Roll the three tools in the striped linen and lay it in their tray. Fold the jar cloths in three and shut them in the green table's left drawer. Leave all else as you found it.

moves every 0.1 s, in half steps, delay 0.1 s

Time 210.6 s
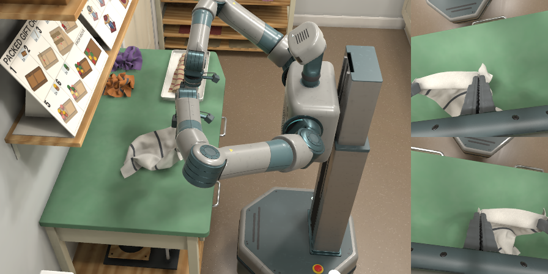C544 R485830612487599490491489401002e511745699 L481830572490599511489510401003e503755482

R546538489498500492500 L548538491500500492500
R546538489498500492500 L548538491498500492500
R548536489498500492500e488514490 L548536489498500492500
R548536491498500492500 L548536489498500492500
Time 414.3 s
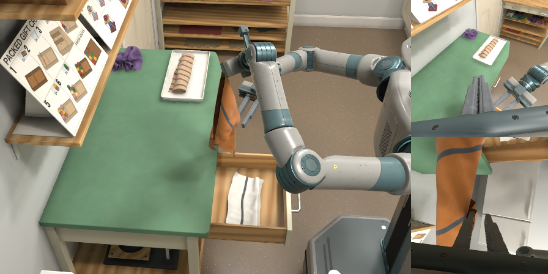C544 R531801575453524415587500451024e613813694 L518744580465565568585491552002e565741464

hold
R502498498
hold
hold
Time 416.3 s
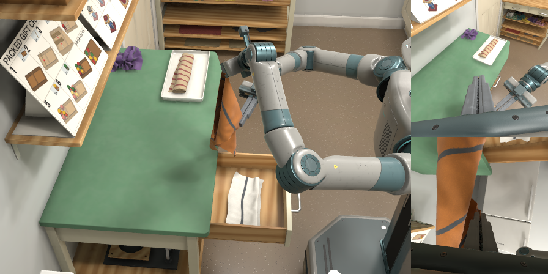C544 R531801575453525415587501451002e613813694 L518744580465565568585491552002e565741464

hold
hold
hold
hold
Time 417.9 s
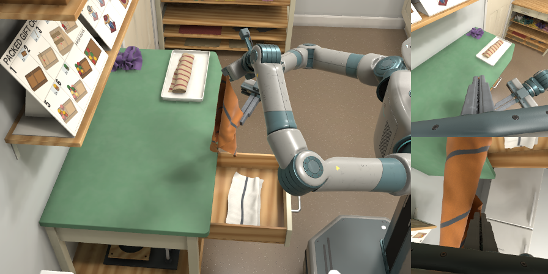C544 R532800577448530420585509448002e613810695 L519745577461565565577485562002e566740461

R506492520525512510500 L510508469509464483500
R506492520525512512500 L510508469509464483500
R506490520525510512500 L510510469509464483500
R508490519525510510500 L510510469509464483500
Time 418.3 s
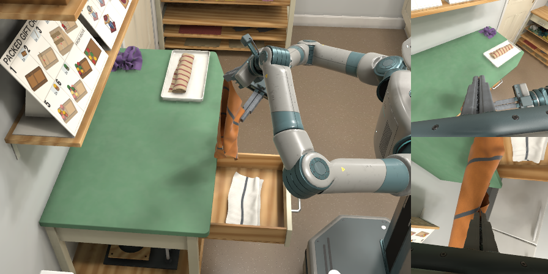C544 R532799581441538429580522445002e612806696 L520747572453566559560474576002e569738457

R508490519525510510500 L510508469509464483500
R508492519525510510500 L510508469509464483500
R505490518523510512500 L509510467509462483500
R505490518525510510500 L511512467509462483500
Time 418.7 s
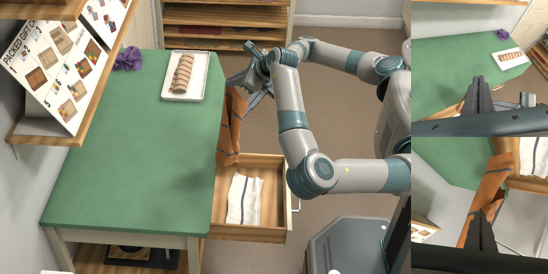C544 R533798585434544439575536444002e610802697 L521749567448568552538464585002e570736455

R507490515525510508500 L511512467509464483500
R507488513524508504500 L511512467509464483500e509484493
R509486509526506502500 L511514465509464481500
R508484505526504498500 L511516463509464481500
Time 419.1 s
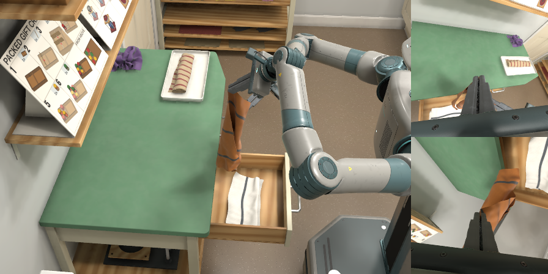C544 R534796588428548450570548446002e607797695 L523751561444571543513456589002e572734454

R508484499526502494500 L511518463507464481500
R506484498525500490500 L511518463507464483500
R508484495525500488500 L511518463507464483500
R508482495525500488500 L513520463507464481500
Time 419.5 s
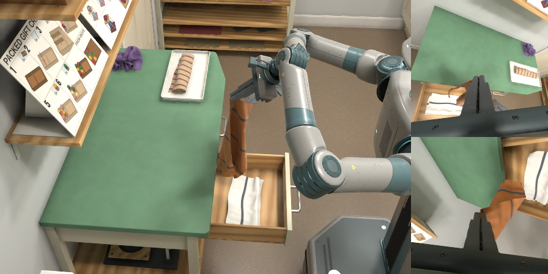C544 R535794588429558459570554453002e600789691 L524755555444575534488452587002e573732452

R510482495525500488500 L513520463507464481500
R508482497525500488500 L513518463509462481500
R508482497525500488500 L513518463509462483500
R508482495525500488500 L513518463507464481500
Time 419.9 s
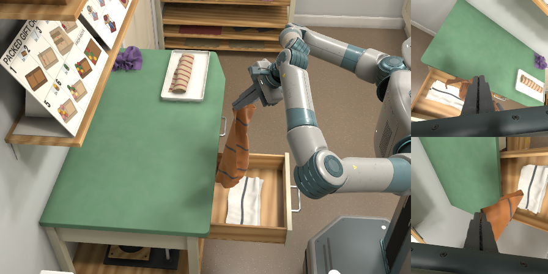C544 R536791588434568469575555462002e593779685 L526759548446580525463450579002e574731452

R508482497525500488500 L513520465507464481500
R510480497525500490500 L513520465507464481500
R510480497525500490500 L515520465507464481500
R510480497525498488500e481436461 L515520465507464481500e505498492
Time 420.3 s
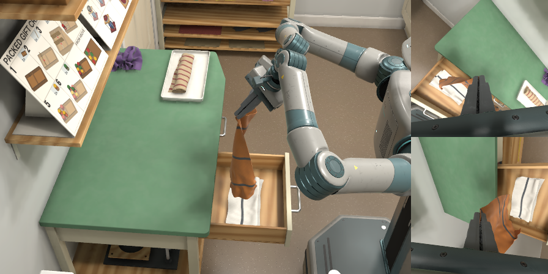C544 R537788587440577480579554470002e587769678 L528762542450585517441452565002e575731451

R510482495525498486500e490420469 L515520465507464481500
R510484495521498482500e496418470 L517522467504464480500
R512486495518498478500e498424470 L520524468504466478500
R514492495514496473500e493446466 L522526470502468474500
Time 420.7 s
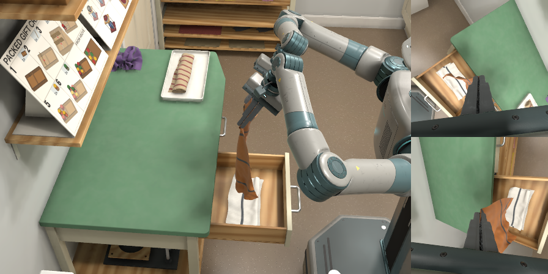C544 R539785587447584492583551479002e584756672 L531767535458590510423458548002e576730449

R515496493511494467500e494456470 L522528472500470472500
R515498491507494463500e494460468 L524530474500472470500
R517498491507494461500e496456468 L524530478497474468500
R519498490505494461500e495460466 L526528478499474468500
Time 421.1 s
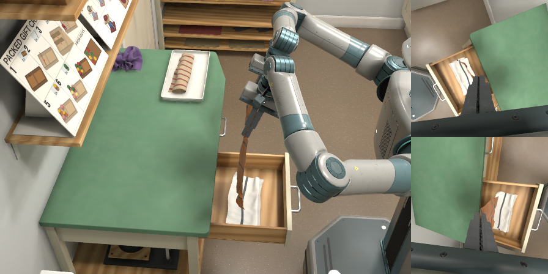C544 R541785585464593497593535485002e584746666 L534772530472596504409472531002e575731449

R519498490505494461500e491472465 L526526478498474470500
R517498493503496466500e491476465 L525524480498478472500e496506502
R515498493504496470500e493474466 L521522484498480476500e502494502
R512498495502496478500e496476474 L515516489499484482500e504492500
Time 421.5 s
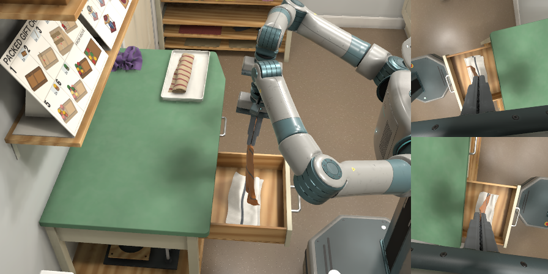C544 R544785584488599500599512489002e583740660 L538777526491600500402491516002e574733450

R510498495503498484500e496484478 L513510493499488488500
R508498497e497490486 L510504495
R504498500500500496500e497496492 L506500498500498496500
hold
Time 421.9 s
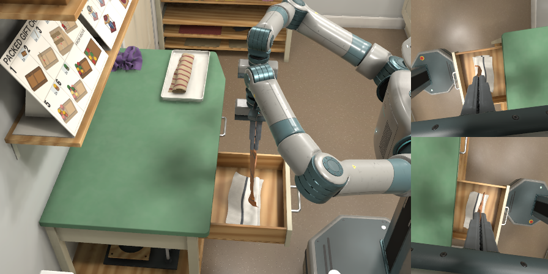C544 R545785583500600501600501491002e582736656 L540780524500600499400500508002e575732450

hold
R502498502500500500500
hold
hold
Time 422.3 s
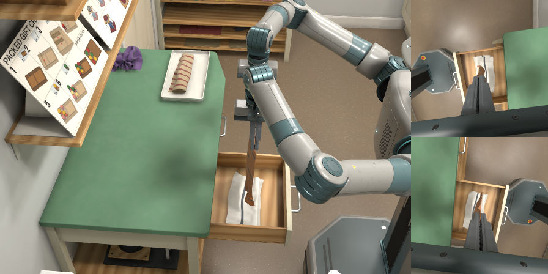C544 R545785583500600501600500491002e583735656 L541780524501600499400501508002e575732450

hold
hold
hold
hold
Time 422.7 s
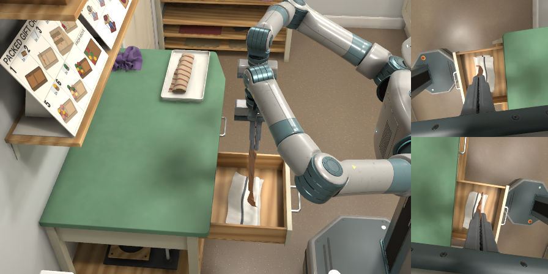C544 R545785583500600501600500491002e583735656 L541780524501600499400501508002e575732450

R504500502 L502500504
hold
hold
hold
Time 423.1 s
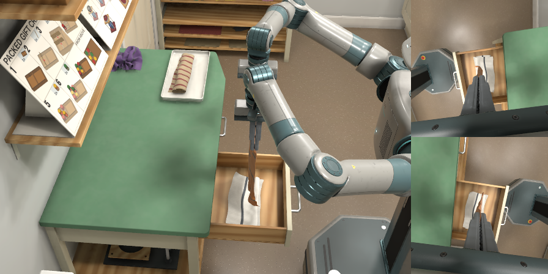C544 R545785583500600501600500491002e583735657 L541780525501600499400501508002e574732450

hold
hold
hold
hold
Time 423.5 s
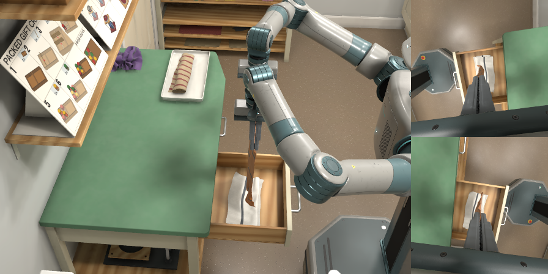C544 R545785583500600501600500491002e583735657 L540780525501600499400501508002e574732450

hold
hold
hold
hold
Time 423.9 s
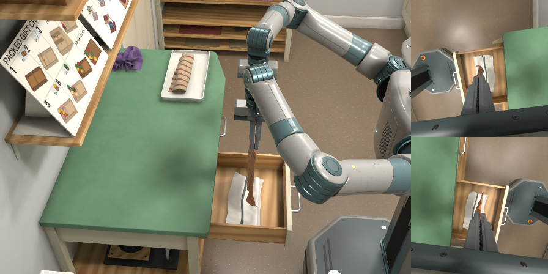C544 R545785583500600501600500491002e583735657 L540780525501600499400501508002e574732450

hold
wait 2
R506500502 L506500500
R510502501 L510502499
R514506501 L516506499
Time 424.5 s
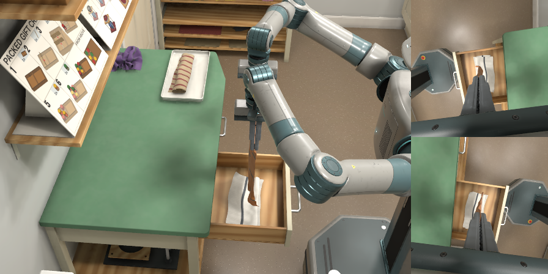C544 R545785583500600501600500491002e583735657 L541780525501600499400501508002e574732450

R518510499 L520508500
R524512498 L524510498
R528516498 L526512498502500500500
R534518499 L532516497
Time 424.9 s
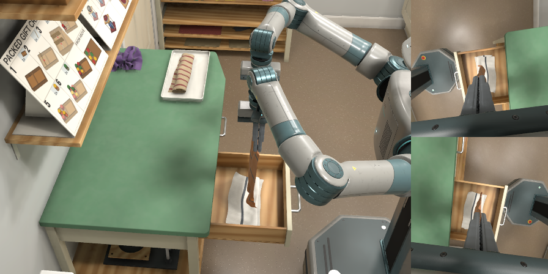C544 R548787583500600501600500491002e583736658 L543782524501600499400501508002e575733449

R536522497 L536518497
R538524497 L538520497
R538524497 L540520497
R540524499 L540520497
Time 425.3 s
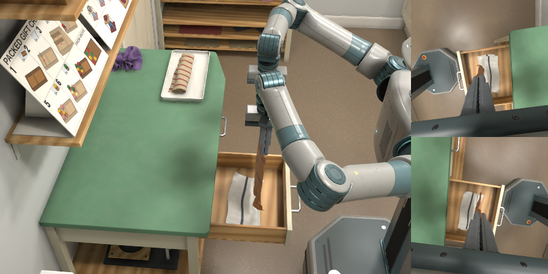C544 R554791582500600501600500491002e583738660 L549785524500600500400500509002e576734445

R540524499 L540520497
R540524497 L540520497e507504487
R538524497e501510508 L536520497
R526524500e501508508 L526520498
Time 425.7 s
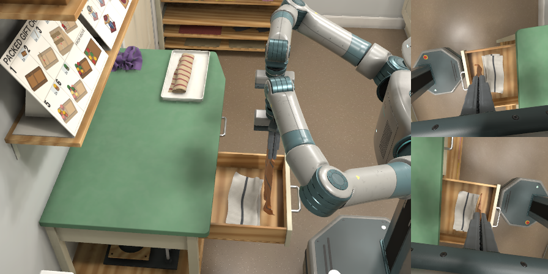C544 R561795582500600501600500491002e584740662 L556789523500600500400500509002e577735442

R512522501 L510520499
R490522503 L490520501
R472520504 L472518502
R462516503 L462516503
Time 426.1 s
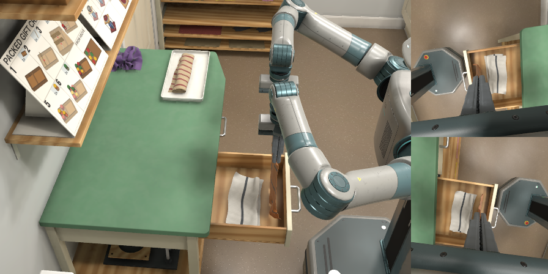C544 R563800582500600501600500491002e584741663 L558793523501600500400501509002e577737441

R460514503 L460516505
R462514503 L462514505
R462516505 L462516503
R462518505 L462516503
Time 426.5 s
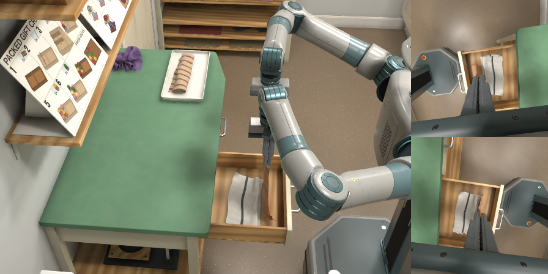C544 R556803582501600501600500491002e582744662 L551797523501600500400501509002e575739443

R462520505 L462518503
R462520503 L464522503500500502500
R464522503 L466522503
R466522505 L466522503
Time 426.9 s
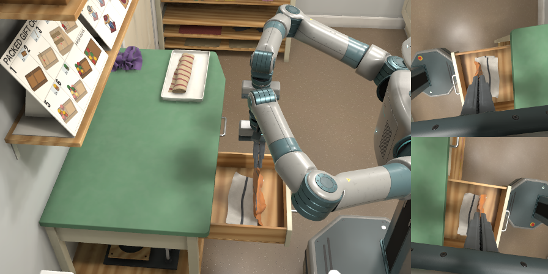C544 R548807583500600501600500491002e580747661 L544800524501600500400501509002e572743445

R466524505e491516491 L466524503
R468526504e493516492 L466526505e487514515
R468528503 L468528504
R470530502 L470528502
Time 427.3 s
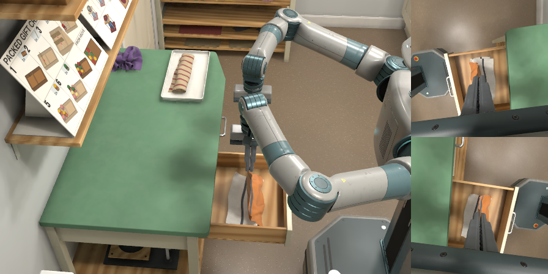C544 R542812584500600501600500491002e579750659 L537805524501600500400501509002e570746447

R472530502 L474532502
R474530504 L474532502
R474532504 L474532502
R474534504 L474532502
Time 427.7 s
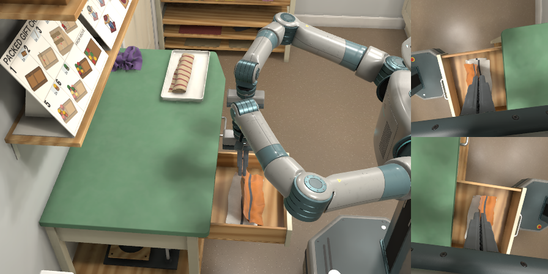C544 R536817584500600501600500491002e577754658 L531811525501600500400501509002e569749449

R474534502 L474532502
R474534502 L474532504
R474532504 L474532504
R476528504 L476530502
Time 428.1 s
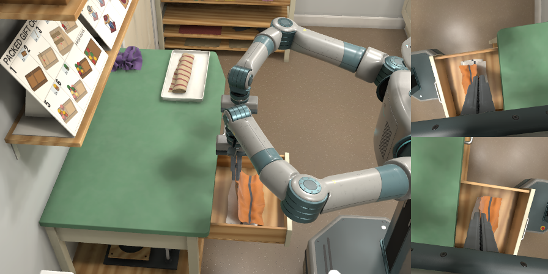C544 R531824585500600501600500491002e576758656 L526817525501600500400501509002e567753451

R478526504 L478526502
R482522501 L484522501
R486516501 L486518501
R490512501 L490512501e495504510
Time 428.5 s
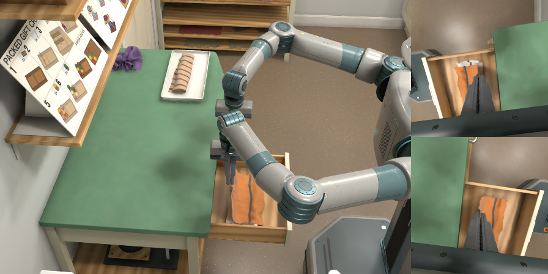C544 R526829585500600501600500491002e574762655 L522822526501600500400501509002e565756453

R494508502 L494508500
R498504502 L498504500
L500500500
hold
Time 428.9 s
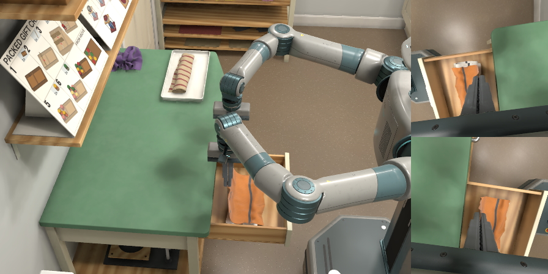C544 R525831585500600501600500491002e574763654 L520825526500600500400500509002e565756453

hold
hold
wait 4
R508500499 L508500501
R514502501e502498504 L514502501
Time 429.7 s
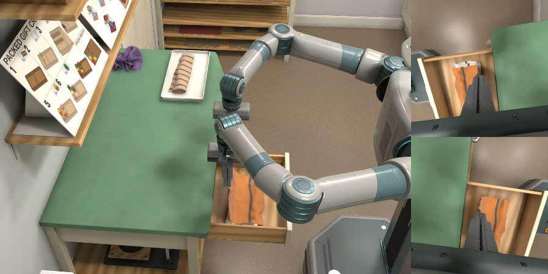C544 R525831585500600501600500491002e574763654 L520825526500600500400500509002e565756453

R524506500 L524504500
R532508501498498500500 L532506499
R540510499 L538508501
R546512500 L544512501
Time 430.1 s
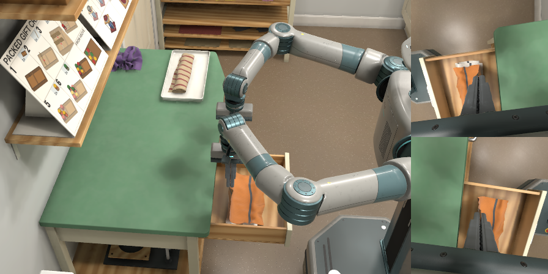C544 R528832585500600501600500491002e575763656 L523826526500600500400500508002e565757452

R548516500 L548516500
R548520500 L550518500
R548522498 L548522498
R546524498 L546524498
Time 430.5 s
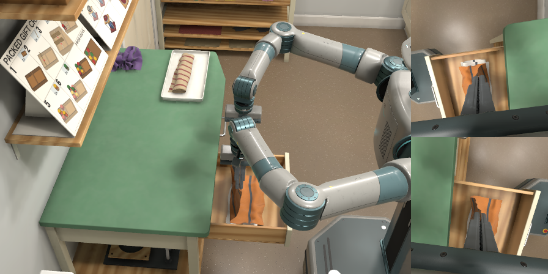C544 R536836585499600500600501492002e576764660 L531829526500600500400500508002e567758449

R544528499 L544528499e503510490
R542530499 L542530499
R542532497e503514508 L540532497
R540532497 L540532497
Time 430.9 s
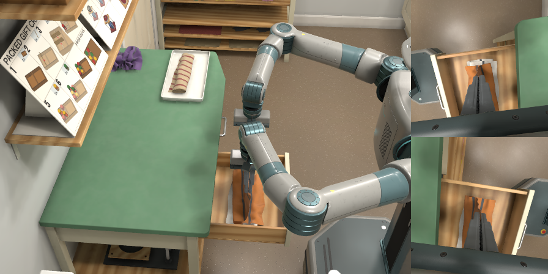C544 R544841585500600500600500492002e577767663 L539834526500600500400500509002e568760446

R540534497 L540534497
R540534497 L540534497
R538534499 L540534497
R538534499 L540532497
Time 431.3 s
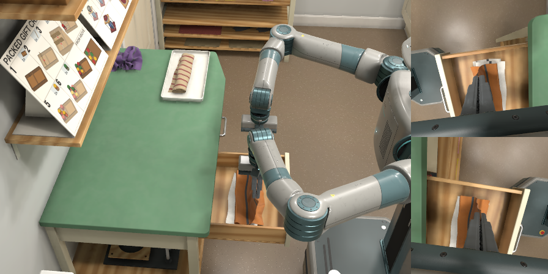C544 R551847584500600500600500492002e578770664 L546840525500600500400500508002e568763444

R540534499 L540534497
R540534497 L540534497
R540534497 L540532497
R540532497 L538532497
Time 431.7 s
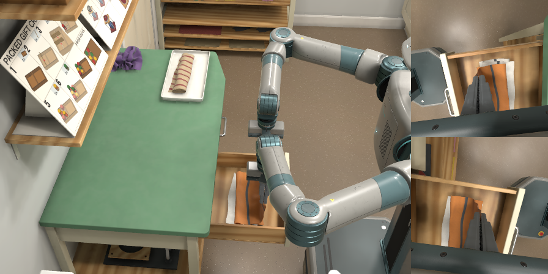C544 R558854584500600500600500492002e578774665 L553847524500600500400500508002e569767442

R540532497 L540534497
R540534497 L538534497e500516500
R534530499e500518496 L536530497
R530524500 L530524498
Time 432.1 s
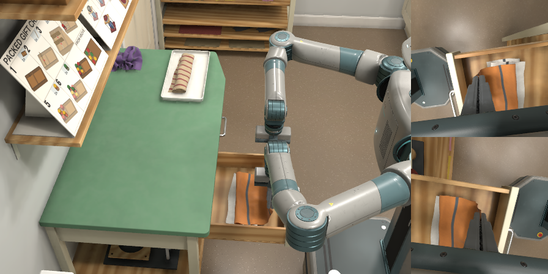C544 R564860583500600500600500492002e579779665 L559853524500600500400500508002e569770441

R524518498 L524518500
R518514499 L518512501
R510508499 L510506499
L506502500
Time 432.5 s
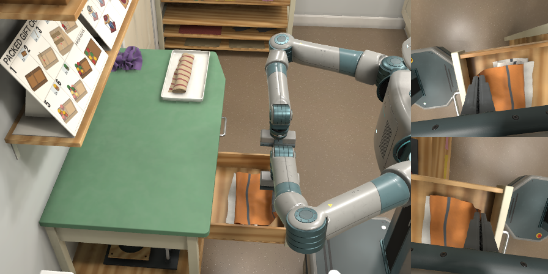C544 R569864583500600500600500492002e579781665 L564857524500600500400500508002e569772441

hold
hold
hold
R498498502 L498498500
R494498502 L494498500
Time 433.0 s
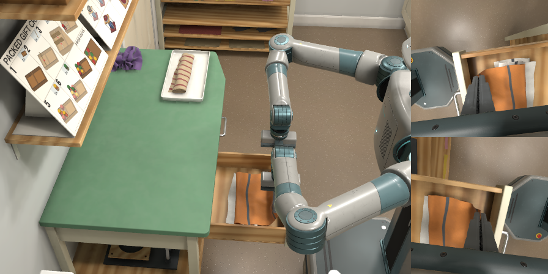C544 R569865583500600500600500492002e579781665 L564858523500600500400500508002e569773441

R488500501500500498500 L486500501
R482502501 L482502501500500498500
R476504502500500498500 L476504502
R472504504500500498500 L472504502498500498500
